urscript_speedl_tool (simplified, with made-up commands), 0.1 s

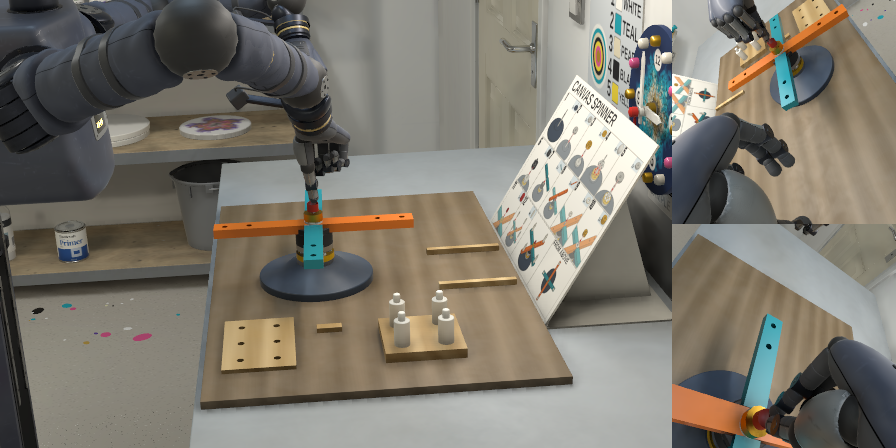R -58 561 1632, 0 100 -1, 19 1 98, 0, tips 14 39 125, 17 50 125, 7 44 71, -10 41 63, -21 39 57. L -94 529 1956, 0 100 1, -25 -1 97, 44, tips 15 -17 125, 23 -76 125, 6 -76 125, -10 -40 66, -22 -39 60. Base. Camera 1569, -2 35 94, 100 4 0

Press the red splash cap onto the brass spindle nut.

right: speedl(in_tool([-0.001, 0.000, -0.037, 0.00, 0.00, 0.00]), a=5)
right: rq_move(255)
right: set_thumb([0.000, 0.000, 0.000])
right: set_index([0.000, 0.000, 0.000])
right: set_middle([0.000, 0.000, 0.000])
right: set_ring([0.000, 0.000, 0.000])
right: set_little([0.000, 0.000, 0.000])
left: speedl(in_tool([0.000, 0.000, 0.000, 0.00, 0.00, 0.00]), a=5)
left: rq_move(135)
left: set_thumb([0.000, 0.000, 0.000])
left: set_index([0.000, 0.000, 0.000])
left: set_middle([0.000, 0.000, 0.000])
left: set_ring([0.000, 0.000, 0.000])
left: set_little([0.000, 0.000, 0.000])
set_base([0.000, 0.000, 0.00])
